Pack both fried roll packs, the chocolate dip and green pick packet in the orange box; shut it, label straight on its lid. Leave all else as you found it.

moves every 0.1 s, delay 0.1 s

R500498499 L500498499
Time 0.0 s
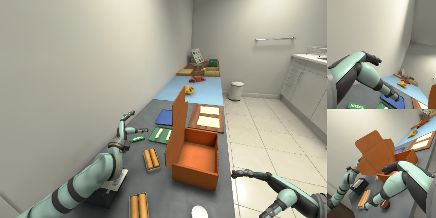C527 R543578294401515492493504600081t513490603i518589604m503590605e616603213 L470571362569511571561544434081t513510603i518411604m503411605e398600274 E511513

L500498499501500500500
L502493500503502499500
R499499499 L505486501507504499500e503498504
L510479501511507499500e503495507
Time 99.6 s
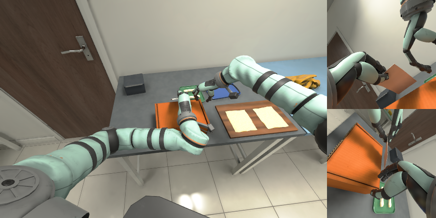C549 R538607358504599510406500533034t513516605i518562606m503563605e585558280 L513595347492557582515582444000t513467604i518459605m504457605e446601305 E520542

L501514488497500500500
L501513487496500500500
L501514487495500500500
L501514487494500500500e502507492
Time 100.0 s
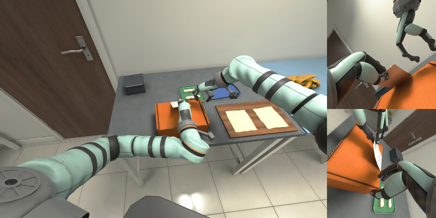C549 R538607358504599510406500533034t513516605i518562606m503563605e585559281 L513602343492561579515579440000t513467604i518459605m504457605e447606300 E520542

L501514488493500499500
L500513490493500499500
L500511492494500499500
L500506495496500500500
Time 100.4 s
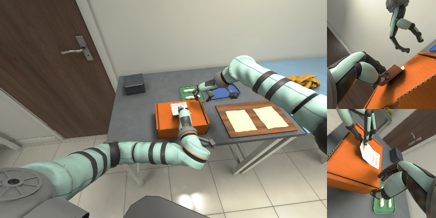C549 R538607358504599510406500533034t513516605i518562606m503563605e585558281 L514609338493569572515572432000t513467604i518459605m504457605e447609296 E520542

hold
hold
hold
hold
hold
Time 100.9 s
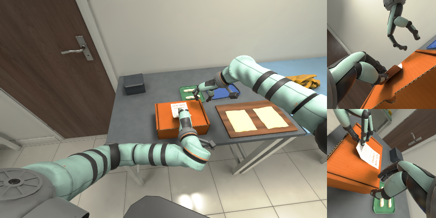C549 R538607358504599510406500533034t513516605i518562606m503563605e585558280 L514610337493571570515570431000t513467604i518459605m504457605e447610295 E520542

L500498498
hold
hold
hold
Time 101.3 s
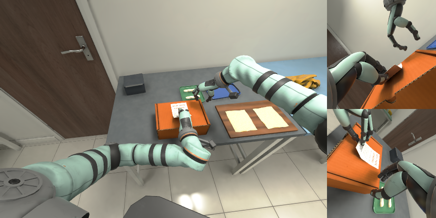C549 R538607358504599510406500533034t513516605i518562606m503563605e585558280 L514610337493571570515570431000t513467604i518459605m504457605e447610294 E520542

R485500498
R470502496
R464502495 L499498499
R464501496
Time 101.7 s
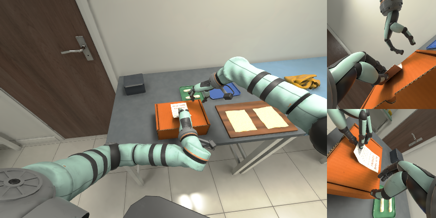C549 R532608358504599510406500533034t513516605i518562606m503563605e582559282 L514610337492571570515570431000t513467604i518459605m504457605e447610294 E520542

R465502496
R467503496
R475508496
R483512497
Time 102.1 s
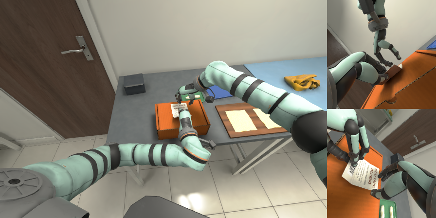C549 R517610356504599510406500533034t513516605i518562606m503563605e575559284 L514610337493571570515570431000t513467604i518459605m504457605e448610294 E520542

R492511498e491504501
R498506498
R501503498
Ri500501500
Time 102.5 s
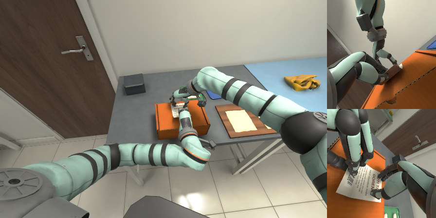C548 R512614356503599510406500533033t513516605i517561605m503563605e571561285 L514610337493571570515570431000t513467604i518459605m504457605e448610295 E520542

hold
Ri501501500
Lt501493497i499506497m500502498
Lt500498499i499502499m500501499
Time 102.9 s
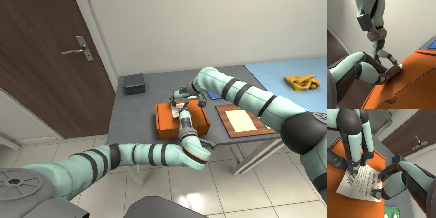C548 R512614356503599510406499533034t513516605i517562605m503563605e571561285 L514610337493571570515570431000t513467604i518459605m504457605e448610295 E520542

Ri501501501 Lt500501500i500499500m500499500
Lt500501500i500498500m500499500
Lt500502500i500498500m500498500
R500502498i501502501 Lt500503500i500497500m500497500
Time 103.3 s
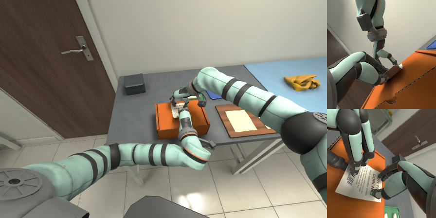C548 R512614356503599510406499533033t513516605i518562605m503563605e571561285 L514610337493571570515570431000t513468604i518458605m504456604e448610295 E520542

Lt500506500i500493500m500493500
Lt500513500i500486500m500488501
Lt500520500i500482501m500484501
Lt501522499i500484501m500485501
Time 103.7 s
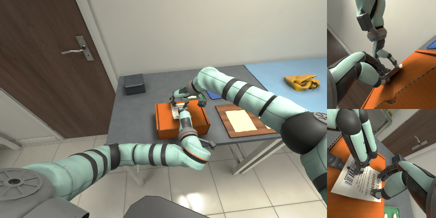C548 R512614356503599510406499533033t513516605i518561606m503563605e571561285 L514610337493571570515570431012t512474604i518450605m504449605e448610295 E520542

Ri500503500 Lt501519498i500491500
Lt501514498
Ri499504500
Ri499504500 Lt500505500
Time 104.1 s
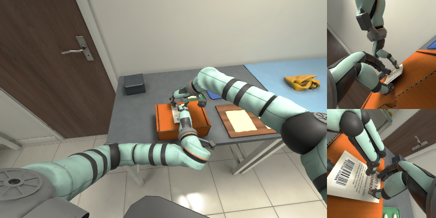C548 R512614356503599510406499533033t513516605i518561605m503563605e572561285 L514610337493571570515571431046t513494603i518435605m504435606e448610295 E520542

Ri500504500 L500500499t499503501
L500499495t499501501
Ri500504501 L501496489498500499500t499501500
L501488481493501499500t499500500
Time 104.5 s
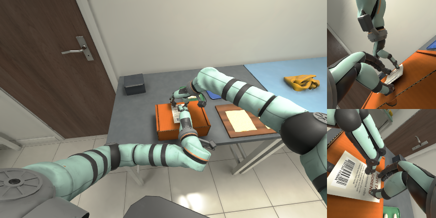C548 R512614356503599510406500533033t513517604i518562605m503563605e571561285 L514610336493571570515570431047t513494604i518435605m504434606e448611294 E520542

R501501499 L498478478489503500500t500495501
R501496498 L485471494489510500500t500493501e488497507
R500491495 L472467513490517500500t500493501e462482529
R500492484i500499500 L464468523491521501500e442469536
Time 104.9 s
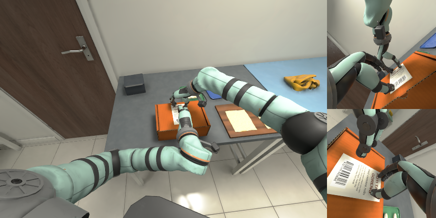C548 R512614356503599510406500533035t513516605i518565606m503563605e571561285 L512602330498580560510560421044t513491604i518435605m504434606e447613292 E520542

R502497473i500497500 L461473525492523502500t500498500e427455534
R503504478 L461484523492524504500
R502509489 L462498521493525506500
R501507496 L465514519494525505500
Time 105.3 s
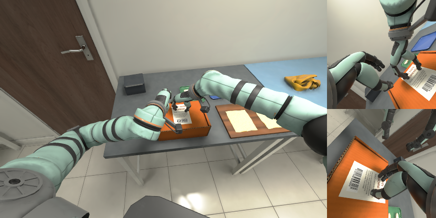C549 R513613348504599511406500533034t513516605i518563606m503563605e581559282 L496592340514587546479548415040t513487605i518435605m504434606e417594305 E520542

R500502497 L467526518496526504500
R501496495 L471529517498527501500
R502491491i501500500 L476524515500525499500
R504492480 L485513509500515498500
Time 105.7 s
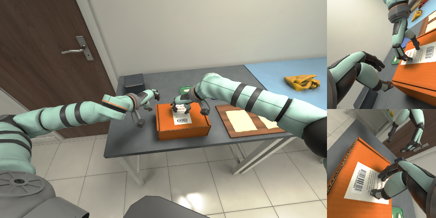C549 R513614347503599510406500533034t513516605i518562606m503563605e582560282 L483602347524591533445541428040t513487605i518435605m504434606e388570296 E520542

R504498470 L494504503500505499500
R503505477
R501509489
R500507497
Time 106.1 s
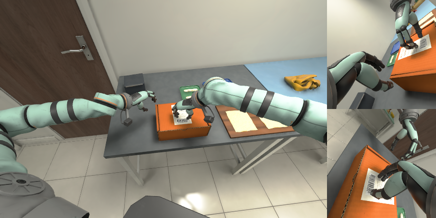C549 R515613338504599511406500533034t513516605i518562605m503563605e589558279 L479605350530591530436542436040t513487605i518435605m504434606e383564293 E520542

hold
hold
Ri500502500
L501499499
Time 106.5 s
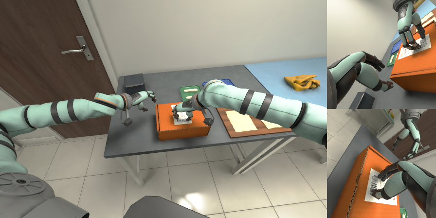C548 R514615338503599510406499533033t513516605i518561605m503563605e589559279 L479605350530591530436542436040t513487605i518435605m504434606e383564293 E520542

Ri500503501
L501499499
Ri500503501 L502499499
R501502499
hold
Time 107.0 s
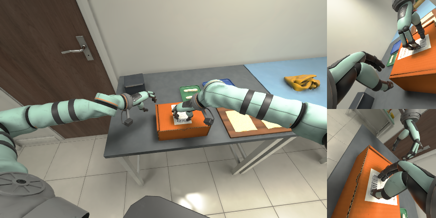C548 R514615338503599510406499533033t513516605i518561605m503563605e589559279 L479605350530591530436542436040t513487605i518435605m504434606e384565294 E520542

Ri500504501
hold
R502492499t500495500i500510501m500505500
R505474499500501500500t500489500i501518500m500511500
R517465498500503503500t500487500i500514499m500513500
R537472496500505507500t500490500i500506499
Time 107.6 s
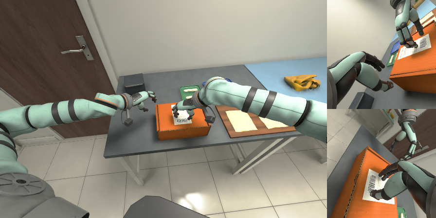C549 R515610337503599510406499534045t513512605i518571606m503567605e590556279 L479605350530591530436542436040t513487605i518435605m504434606e384565293 E520542

R551481494501507510500e541500472 L501498498
R556486494501507511500i500499500
R556487495501507511500
R555487496501508510500
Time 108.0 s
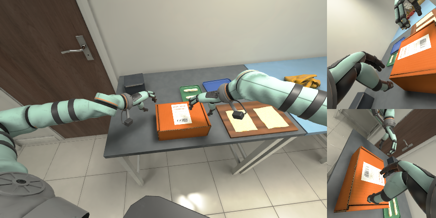C549 R534600336491599512410487542062t513502605i518577605m503576605e607554267 L479605350530591530436542436040t513487605i518435605m504434606e383565293 E520542

R554487495502508510500
R555487495502508510500
R543490496502506508500
R520495497501503504500
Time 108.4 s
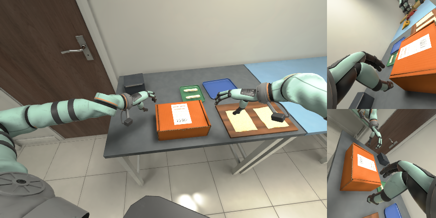C549 R557595334477596516419472552062t513502605i518577605m503576605e619558252 L479605350530591530436542436040t513487605i518435605m504434606e383565293 E520542

hold
hold
hold
R500499499
